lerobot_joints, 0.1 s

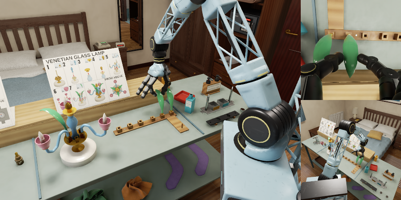R joints 36 35 -11 103 13 53 -97, 519 -414 1011, -7 17 -98, 73 68 7, 28, tips 0 -27 175, 30 118 162, 0 24 177, -30 119 162. Torso joints 567. Base. Camera 283 652 1651, 22 -81 -54, -96 -27 1
{"j1.pos": 35.9, "j2.pos": 35.1, "j3.pos": -10.6, "j4.pos": 102.7, "j5.pos": 12.6, "j6.pos": 53.0, "j7.pos": -96.9, "grip.pos": 18, "thumb_x.pos": 0.0, "thumb_y.pos": -27.1, "thumb_z.pos": 175.5, "index_x.pos": 30.3, "index_y.pos": 118.1, "index_z.pos": 162.2, "middle_x.pos": 0.0, "middle_y.pos": 24.0, "middle_z.pos": 177.3, "ring_x.pos": -30.3, "ring_y.pos": 118.8, "ring_z.pos": 162.1, "t1.pos": 566.8, "forward.pos": 0.0, "left.pos": 0.0, "turn_left.pos": 0.0}

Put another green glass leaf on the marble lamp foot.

{"j1.pos": 35.9, "j2.pos": 35.1, "j3.pos": -10.6, "j4.pos": 102.7, "j5.pos": 12.6, "j6.pos": 53.0, "j7.pos": -96.9, "grip.pos": 8, "thumb_x.pos": 0.0, "thumb_y.pos": -16.1, "thumb_z.pos": 172.5, "index_x.pos": 30.3, "index_y.pos": 110.1, "index_z.pos": 168.2, "middle_x.pos": 0.0, "middle_y.pos": 9.4, "middle_z.pos": 172.3, "ring_x.pos": -30.3, "ring_y.pos": 110.8, "ring_z.pos": 168.1, "t1.pos": 566.9, "forward.pos": 0.3, "left.pos": 0.0, "turn_left.pos": 0.0}
